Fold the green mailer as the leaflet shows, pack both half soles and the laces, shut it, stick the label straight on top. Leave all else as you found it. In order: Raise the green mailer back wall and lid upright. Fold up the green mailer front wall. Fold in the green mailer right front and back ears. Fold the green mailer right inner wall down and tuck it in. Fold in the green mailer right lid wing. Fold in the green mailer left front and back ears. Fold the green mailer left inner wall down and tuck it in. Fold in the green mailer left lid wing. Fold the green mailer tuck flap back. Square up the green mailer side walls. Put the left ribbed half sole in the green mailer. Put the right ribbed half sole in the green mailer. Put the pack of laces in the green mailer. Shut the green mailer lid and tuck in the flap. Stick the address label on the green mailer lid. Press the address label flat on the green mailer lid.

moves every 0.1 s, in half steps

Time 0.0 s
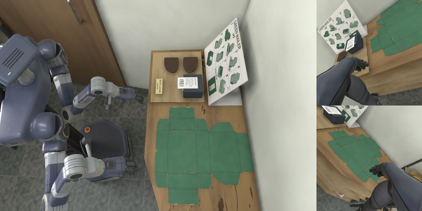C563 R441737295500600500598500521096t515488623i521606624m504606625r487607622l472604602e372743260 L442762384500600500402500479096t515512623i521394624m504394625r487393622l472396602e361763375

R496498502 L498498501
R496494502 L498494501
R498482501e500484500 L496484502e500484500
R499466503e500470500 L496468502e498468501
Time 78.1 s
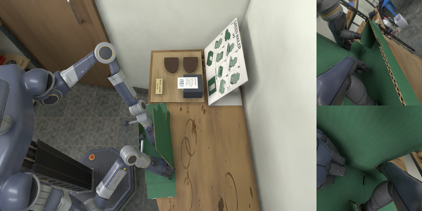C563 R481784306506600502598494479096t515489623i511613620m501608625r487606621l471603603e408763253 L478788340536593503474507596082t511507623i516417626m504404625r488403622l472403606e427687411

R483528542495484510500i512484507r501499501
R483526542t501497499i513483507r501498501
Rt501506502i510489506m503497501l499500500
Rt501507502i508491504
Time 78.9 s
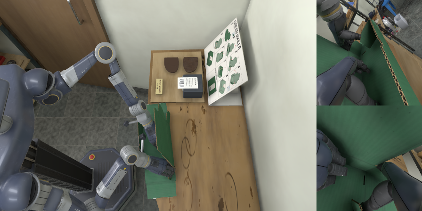C563 R481784306506600502598495479096t514495625i513613620m501609625r487608621l472606602e408763253 L478788340536593503474507596082t511507623i516417626m504404625r488403622l472403606e427686411

Rr501500500
hold
Ri508491505
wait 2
R486524537495482508500
R486524533495480508500
R487524527493478507500e501500492
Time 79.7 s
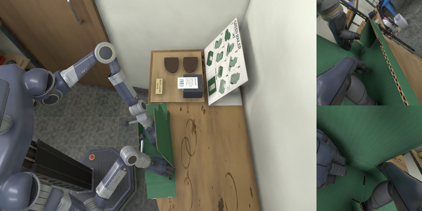C563 R481784306506600502598495480096t514495625i513615619m501609625r488608621l472605602e407763253 L478788340536593503474507596082t511507623i516417626m504404625r488403622l472403606e427686411

R488524519493476507500
R487522507495472508500r499500500
R488520497495468508500l500499501
R490518483493470507500
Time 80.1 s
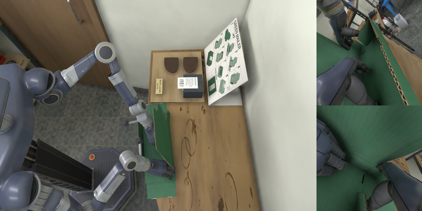C563 R481784303506600502600494493096t514495625i516615620m503608625r487608621l472603603e403764249 L478788340536593503474507596081t511506623i516416626m504404625r488403622l472403606e427686410

R491514471495476506500
R496508467l500502499
R500502468497496508500m500498500
R498502478
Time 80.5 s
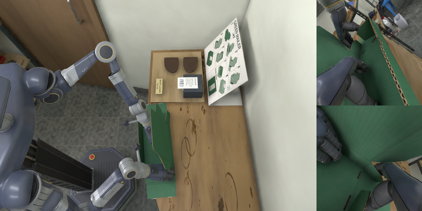C563 R480784298504600501600496504096t515495625i521611622m504605625r487608621l472604602e399765247 L478788341536593503474507596081t511505623i516415626m504404625r488403622l473403606e427686410

hold
Rt501501500
R500506496t501502500l500499500
R503506494t500503501i499492503m500499500
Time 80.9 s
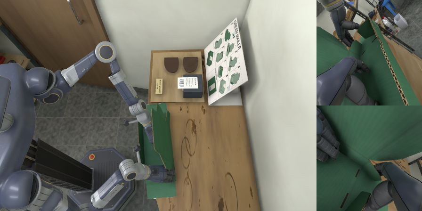C563 R480783297503600501600497504096t515496625i522611622m504605625r487608621l472604602e399765246 L478788341536593503474507596081t511505623i516415626m504404625r488403622l472403606e427686410

R516508484506498503500t500503501i499491503r500499500l500501500
R529508475512494503500t500504501l499503498
R535506474514494504500t500508501i499489504m500495500
R535504478512496503500t500508501i500490503r500496501
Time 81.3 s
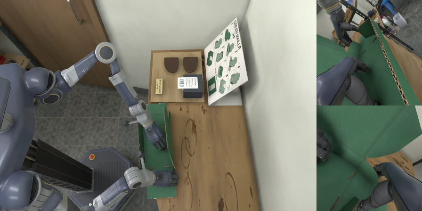C563 R485784292500600508600499508084t515503626i521601626m504601625r487607621l472606601e400764244 L478788340536593505473505596081t510506623i517415626m504404625r488403622l472403606e427686409

R534506482510498503500t500509501i500491503m500493500e514488483
R534510486508500501500t500504500i500495501
R530510487t500504500i500496501r500498500
R521510490504500500500t500488497i500504498m500497500r500497500l500498502
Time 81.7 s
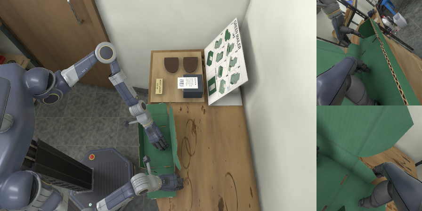C563 R491785290499599513600500508071t515509627i521594627m504596625r487602622l472606600e403762242 L478788340536593505473505596081t510506623i517415626m504404625r488403622l472403606e427686409

R503508494t500496498i500496498m500489500r500489500l501492505
R480504496t500501498i500495498r500488500
R464502498i500491499m500495500r500489500l500493504
R455502503t500502500i500496500m500498500r500495500l500496502
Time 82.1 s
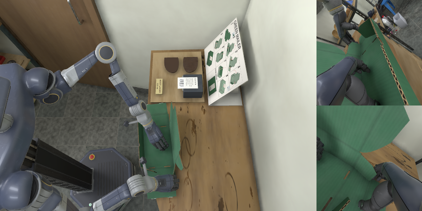C563 R485785289499599514600500508065t515507625i521589625m504587625r487589622l472598606e398764243 L478788340536593505473505596081t510506623i517415626m504404625r488403622l472403606e427686409

R457502511t500501500i500498500r500492500l500494503
R464500516t500508500i500495501m500497500l500488503
R483502510t500516499i500491500m500495499l500489503
R498504502t500515499l500493501
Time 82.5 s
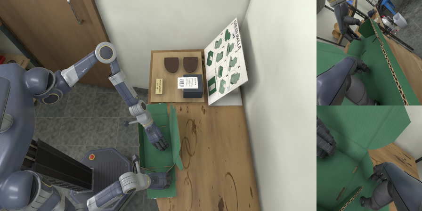C563 R478785292499599514600499508050t515518624i521584626m504582625r487582622l472586609e392767247 L478788340536593505473505596081t510506623i517415626m504404625r488403622l472403606e427686409

Rt500494500i501500500m500502500r500503500l500501500
hold
Ri500503500
Ri500502500
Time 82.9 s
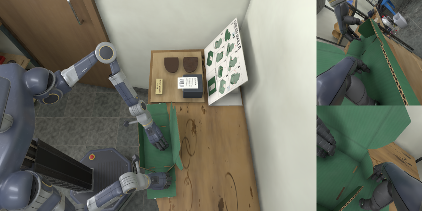C563 R478785292499599514600500508061t515510625i521585626m504585625r487585622l472588609e391767247 L478788340536593505473505596081t510506623i517415626m504404625r488403622l472403606e427686409

Rt500498500
hold
hold
R502498516489506511500
R499492530478512520500t500496500i500504499m500504500r500505500l500504499
